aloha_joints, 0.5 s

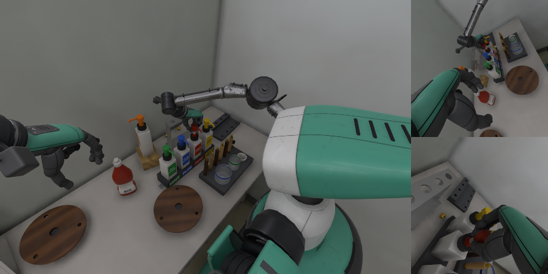R joints 128 6 -123 67 104 -113 130, 548 -127 227, -16 -10 -98, 4 -99 9, 12, tips 16 33 124, 23 57 125, 6 62 125, -10 43 56, -22 42 51. L joints 148 66 -99 80 134 -102 -40, 429 329 463, 0 0 -100, -35 94 0, 53, tips 16 -13 125, 24 -81 126, 7 -81 126, -10 -40 66, -21 -39 60. Torso joints 209. Base. Camera 97 348 800, 45 -57 -69, -74 -67 7
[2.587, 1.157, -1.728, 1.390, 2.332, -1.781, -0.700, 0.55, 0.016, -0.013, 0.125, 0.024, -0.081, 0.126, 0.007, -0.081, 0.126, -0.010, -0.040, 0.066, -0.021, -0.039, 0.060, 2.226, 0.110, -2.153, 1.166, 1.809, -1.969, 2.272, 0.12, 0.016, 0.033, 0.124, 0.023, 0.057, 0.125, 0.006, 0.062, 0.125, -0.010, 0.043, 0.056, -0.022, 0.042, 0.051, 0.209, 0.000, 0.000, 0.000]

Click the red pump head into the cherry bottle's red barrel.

[2.586, 1.154, -1.728, 1.387, 2.332, -1.781, -0.700, 0.56, 0.015, -0.013, 0.125, 0.024, -0.082, 0.126, 0.007, -0.081, 0.125, -0.010, -0.040, 0.065, -0.021, -0.039, 0.059, 2.197, 0.113, -2.158, 1.179, 1.799, -1.947, 2.295, 0.00, 0.018, 0.063, 0.110, 0.021, 0.044, 0.120, 0.006, 0.043, 0.116, -0.011, 0.043, 0.056, -0.021, 0.042, 0.051, 0.209, 0.000, 0.000, 0.000]
